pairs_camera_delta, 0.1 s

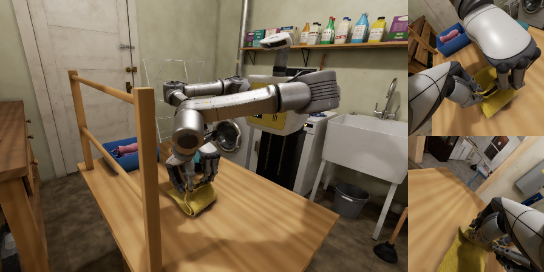R 16 143 680, -2 98 17, 67 14 -73, 3, tips 17 39 135, 25 58 137, 7 58 138, -11 52 132. L -52 162 626, 20 93 29, 63 10 -77, 0, tips 17 -39 135, 26 -54 136, 6 -57 135, -12 -51 132. Base. Camera 1252, 4 -94 -34

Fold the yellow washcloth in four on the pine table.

R: position x=-16 y=-2 z=+18 rotation rx=-0.9 ry=-0.1 rz=-1.2 grip=-3 thumb thumb_x=+3 thumb_y=+23 thumb_z=-9 index index_x=-4 index_y=-15 index_z=-6 middle middle_x=+0 middle_y=-10 middle_z=-5 ring ring_x=+0 ring_y=+0 ring_z=+0 | L: position x=-17 y=-2 z=+18 rotation rx=-2.4 ry=+1.1 rz=-1.8 thumb thumb_x=+3 thumb_y=-23 thumb_z=-9 index index_x=-5 index_y=+14 index_z=-6 middle middle_x=-1 middle_y=+5 middle_z=-2 ring ring_x=+0 ring_y=-1 ring_z=+0 | base forward=+0 left=+0 turn_left=+0.0
